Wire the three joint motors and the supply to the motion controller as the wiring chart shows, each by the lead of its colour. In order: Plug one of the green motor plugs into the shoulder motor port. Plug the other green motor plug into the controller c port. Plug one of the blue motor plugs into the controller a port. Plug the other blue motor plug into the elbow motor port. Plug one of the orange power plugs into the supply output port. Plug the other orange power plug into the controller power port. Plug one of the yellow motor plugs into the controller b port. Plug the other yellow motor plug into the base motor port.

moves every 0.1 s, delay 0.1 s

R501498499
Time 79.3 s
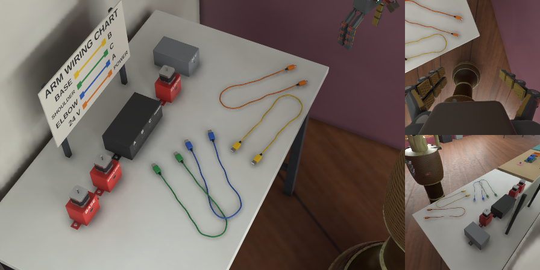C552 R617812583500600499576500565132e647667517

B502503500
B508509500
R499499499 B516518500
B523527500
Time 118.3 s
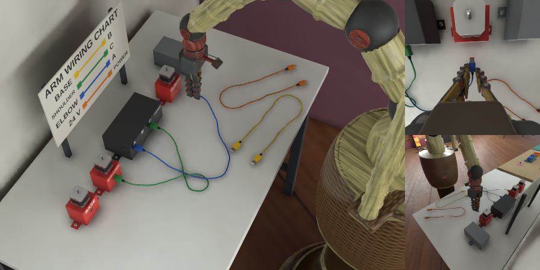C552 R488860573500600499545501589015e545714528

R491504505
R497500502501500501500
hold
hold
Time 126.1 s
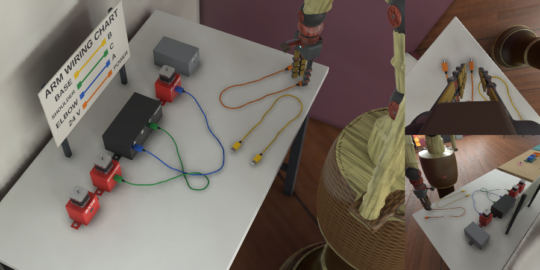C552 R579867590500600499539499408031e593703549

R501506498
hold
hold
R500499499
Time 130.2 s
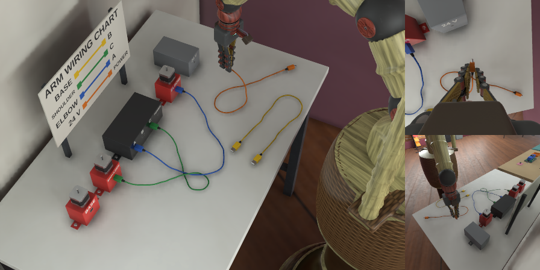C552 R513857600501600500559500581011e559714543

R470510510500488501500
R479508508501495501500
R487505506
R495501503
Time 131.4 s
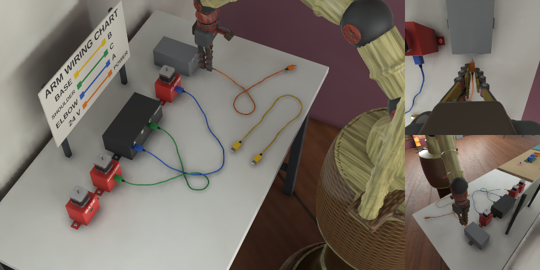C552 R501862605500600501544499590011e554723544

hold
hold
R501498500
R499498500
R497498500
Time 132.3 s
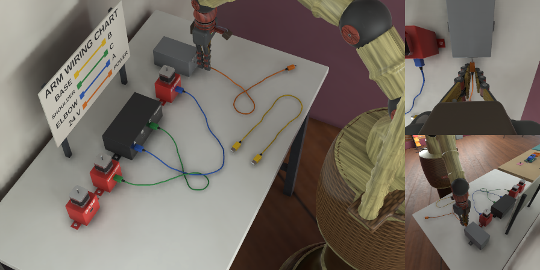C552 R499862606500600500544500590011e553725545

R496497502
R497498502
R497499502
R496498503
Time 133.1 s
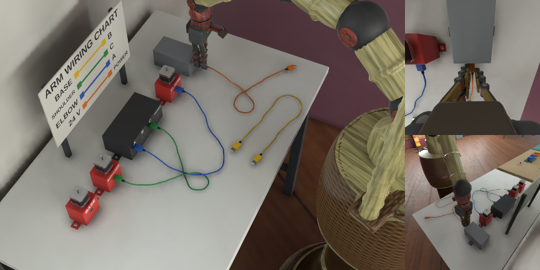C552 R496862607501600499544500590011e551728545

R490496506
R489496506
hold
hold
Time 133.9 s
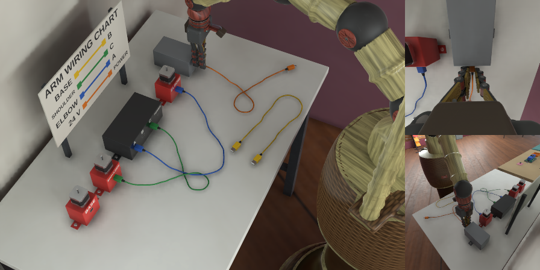C552 R495862608501600499544500590011e551729545

R502497500
R504498499
hold
hold
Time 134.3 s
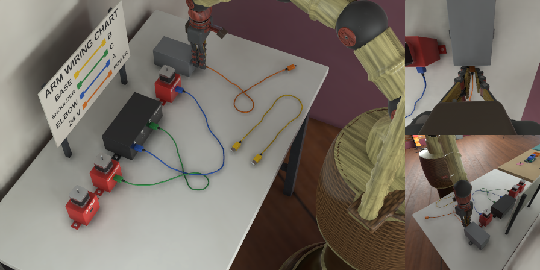C552 R495862608500600501544500590011e551727545

hold
R504497499500500500524
hold
hold
hold
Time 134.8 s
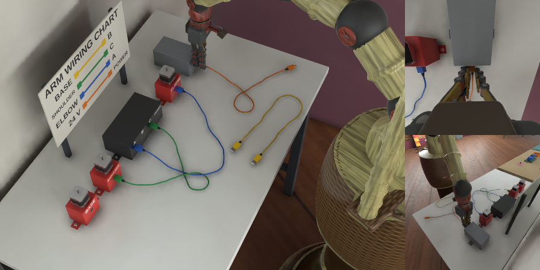C552 R495862608500600501543500590011e551727545

hold
hold
hold
hold
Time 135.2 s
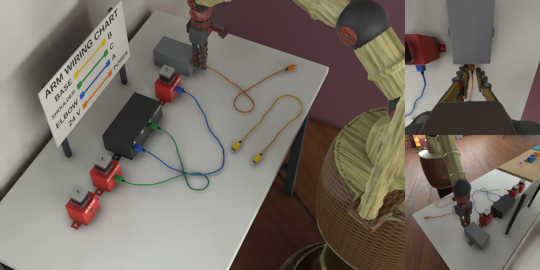C552 R496862607500600501544500590026e552726545

hold
hold
R502492499500501500500
R505481499499502500500
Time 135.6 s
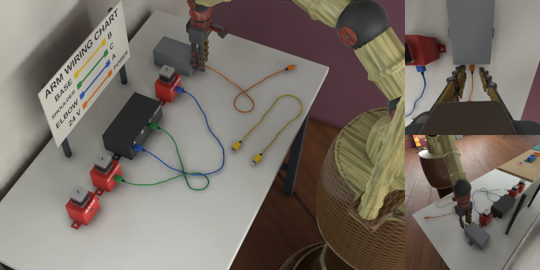C552 R496862607500600500544500590036e552726545

R515472499499510500500
R531471500499524500500
R547480500499537500500
R555490502500545500500
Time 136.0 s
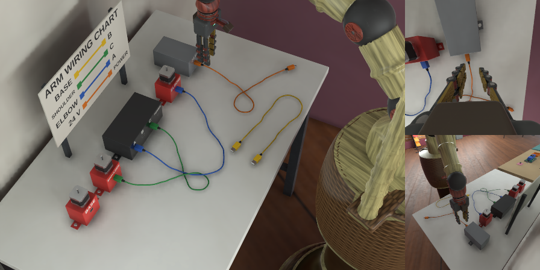C552 R506852607500600500568500573036e558715544

R558500501500548500500
R558503501499549500500
R558502501499550500500
R558501502499550499500
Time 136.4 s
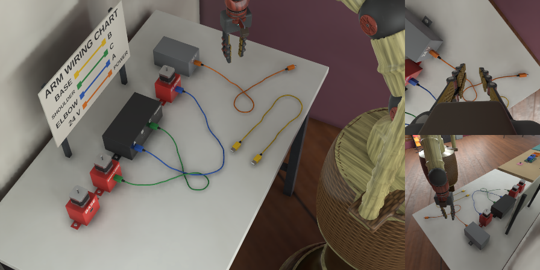C552 R529853607499600500599501514036e570707546

R558501501500550499500
R558502502500549499500
R557502501500548499500
R554501501500546499500
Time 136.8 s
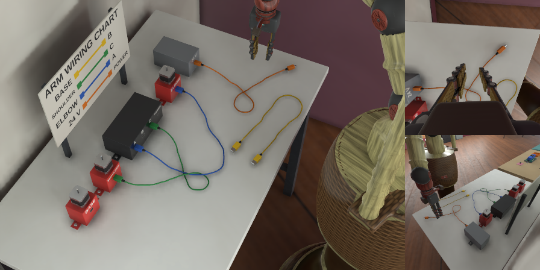C552 R552854608499600500586500448036e582703548

R547501500500541499500
R540500500500535500500
R532501500500528500500
R524500500500521499500
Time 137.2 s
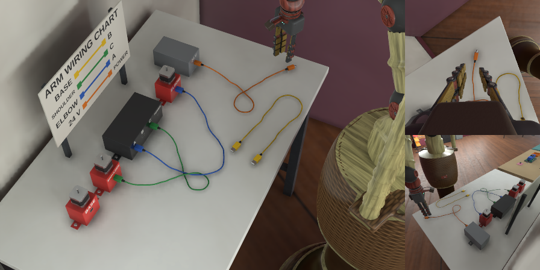C552 R569855608499600500549500413036e591701549

R515499499500513499500
R507498499500506499500
hold
hold
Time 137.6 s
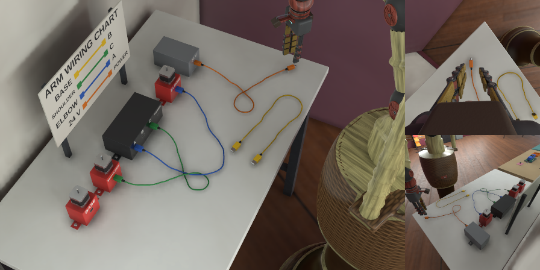C552 R573855608500600499538499408036e593700550

hold
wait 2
R499498498
R498498497
hold
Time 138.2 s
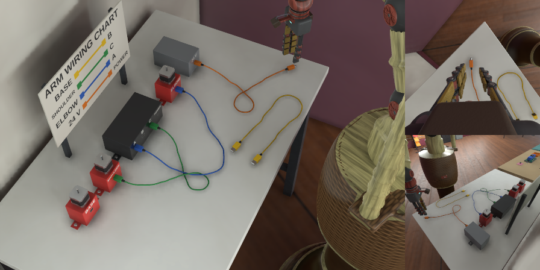C552 R573855608500600499539499408036e592700549

hold
hold
R498510499500501500495
R496522500
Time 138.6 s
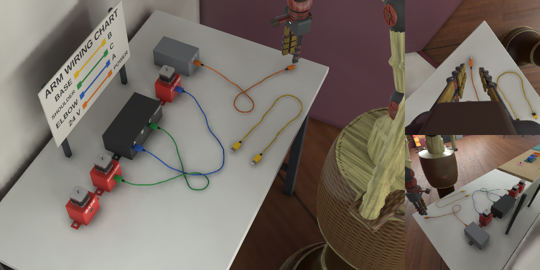C552 R572856608500600500538500408036e592701550

R496531500500501500500
R496529501501501501500
R499523499
R500515498
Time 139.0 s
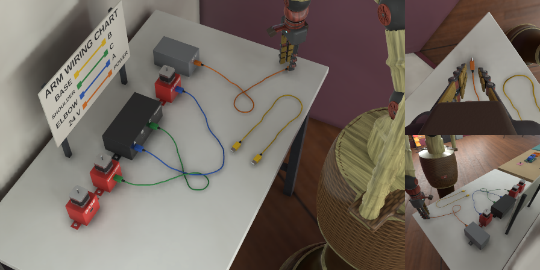C552 R570869608500600499537499407031e590710554

R501506498
R500502498
hold
hold
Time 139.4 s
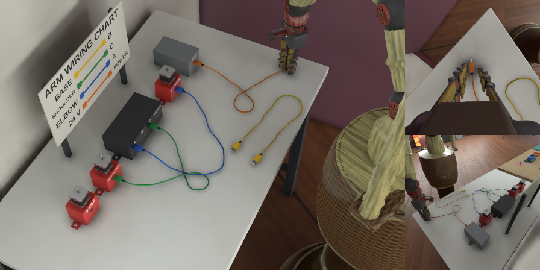C552 R571871608500600500537500407031e590712555

R500498499
R500498499501500500469
hold
hold
hold
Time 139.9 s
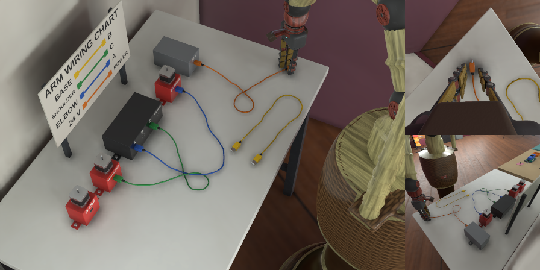C552 R571871608500600500537500407031e590712555

hold
hold
hold
hold
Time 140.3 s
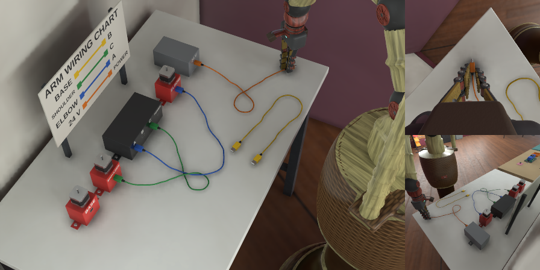C552 R571871608500600500537500407012e590712555

hold
hold
hold
hold
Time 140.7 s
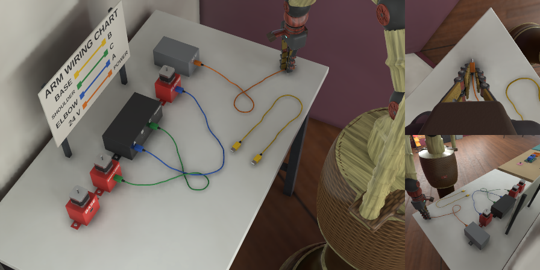C552 R571871608500600500537500407012e590712555

R500491499
R499479500500499500500
R494467505500490500500
R486462511500477499500
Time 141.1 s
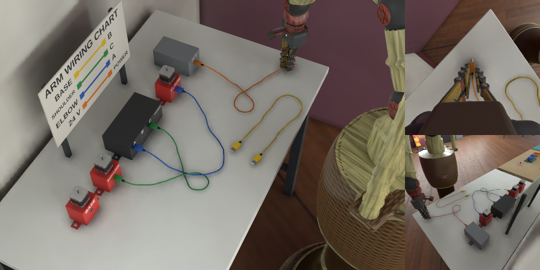C552 R570866609499600501538501408011e590707553

R477467519500465499500
R471478524500458499500
R467488520499455499500
R463491512500454499500
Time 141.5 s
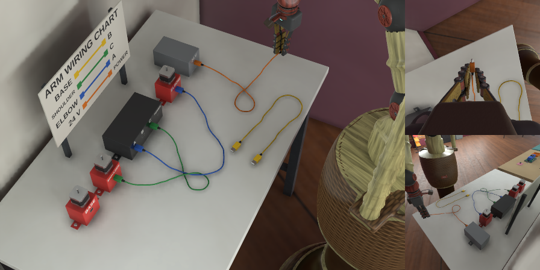C552 R561855617500600500578500437011e586707553

R459493494501458500500
R456496471501464501500
R456499455500470501500
R456499450500474500500
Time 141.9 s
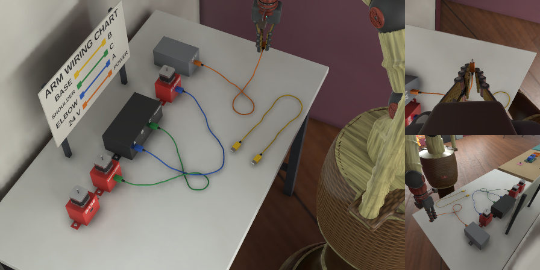C552 R544854613500600501599500487011e576706548

R456501450500476500500
R456501450500476500500
R457502450499475500500
R458501450499475500500
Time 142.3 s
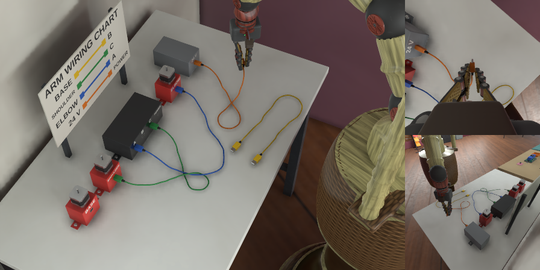C552 R526855593501600501598499522011e565703537

R457501451499476501500
R457500451499476501500
R458501451499476501500
R458501451499476500500
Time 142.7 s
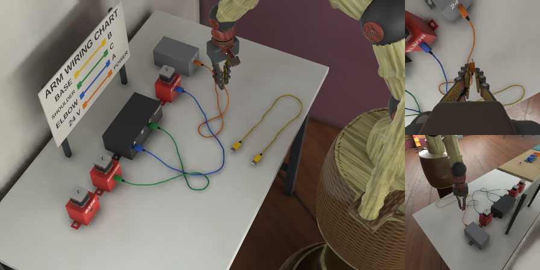C552 R508856574501600501584499554011e554703527

R458501451499476500500
R458501451499475500500
R458502455499477501500
R458503462499480501500
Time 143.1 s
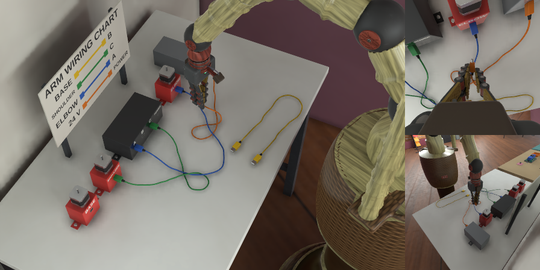C552 R490857555501600501561498579011e544706516

R461506474499484501500
R466509489500490501500
R474510500500495501500
R482507505
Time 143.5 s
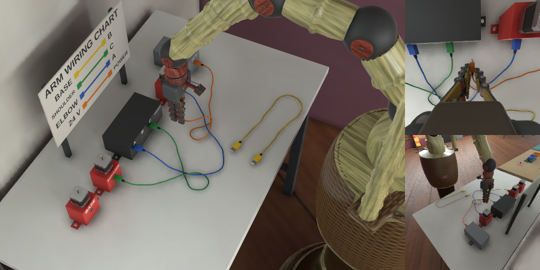C552 R475860546501600501545499589011e536713513

R491503504
R497499502
R501498500500500501500
hold
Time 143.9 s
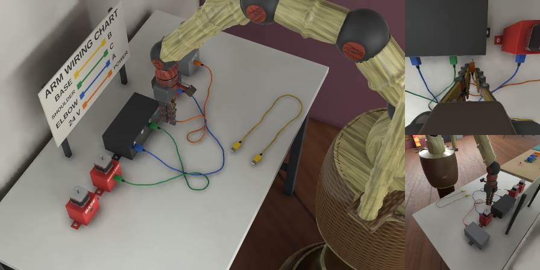C552 R471862548500600501544499590011e535715513

hold
hold
hold
R502498501
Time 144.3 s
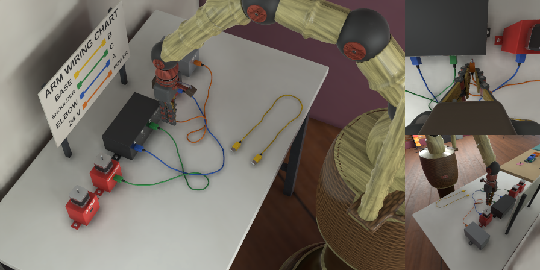C552 R471862548500600500544500590011e535716513

hold
R502498501
hold
hold
